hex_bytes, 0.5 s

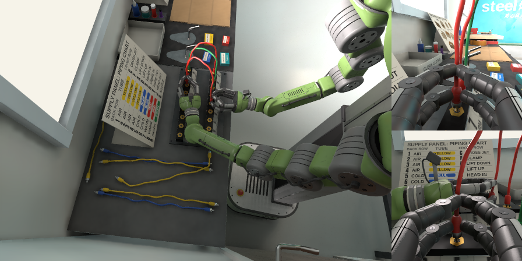R 104 894 527, -99 -8 10, 10 -1 100, 0, tips 19 0 144, 18 8 148, -18 10 145, -18 -12 145. L -13 892 617, -14 -4 99, 99 2 14, 0, tips 18 4 147, 18 -6 146, -18 -11 145, -18 11 145. Base. Camera 1776, 3 92 39, 100 -3 0

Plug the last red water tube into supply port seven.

7F78037FC7FC7F57F8FEF8008008008008008008008008008008008007F9801803800800800FF3800800800800800800800800800800800800800800800
